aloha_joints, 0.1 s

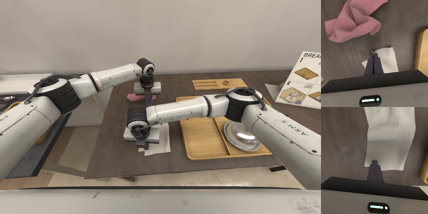R joints 72 2 -97 99 -110 85 103, 316 68 834, 0 0 -100, -8 -100 0, 0. L joints 76 11 -86 62 -103 84 54, 551 64 854, 0 0 -100, 6 -100 0, 2. Torso joints 399. Base. Head 0 52. Camera 145 0 1361, 62 0 -78, 0 -100 0
[1.321, 0.194, -1.510, 1.078, -1.795, 1.470, 0.951, 0.02, 1.249, 0.028, -1.696, 1.721, -1.913, 1.492, 1.804, 0.00, 0.399, 0.000, 0.000, 0.000, 0.000, 0.902]

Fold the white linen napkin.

[1.322, 0.195, -1.509, 1.079, -1.794, 1.470, 0.951, 0.02, 1.251, 0.029, -1.694, 1.724, -1.910, 1.493, 1.806, 0.02, 0.398, 0.000, 0.000, 0.000, 0.003, 0.901]
